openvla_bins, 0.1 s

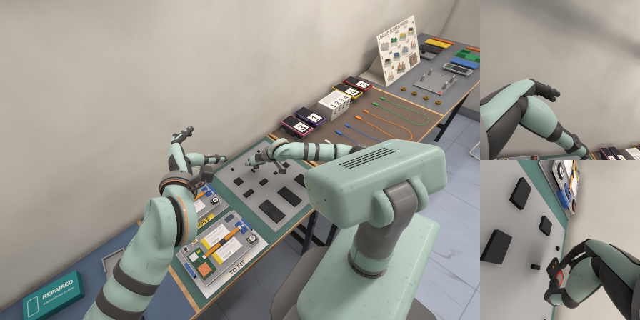R 70 18 1191, 3 19 98, -99 11 0, 13, tips 15 22 91, 14 56 92, 6 38 52. L -73 -32 554, 57 -33 76, 74 60 -30, 81, tips 13 10 103, 18 -89 104, 3 -89 105. Base. Camera 942, -7 -68 -73

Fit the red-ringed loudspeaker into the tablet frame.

121 140 118 129 138 138 0 128 128 128 128 128 128 128 128 128 128 128 128 128 128 128 255 128 128 128 128 128 128 128 128 128 128 128 128
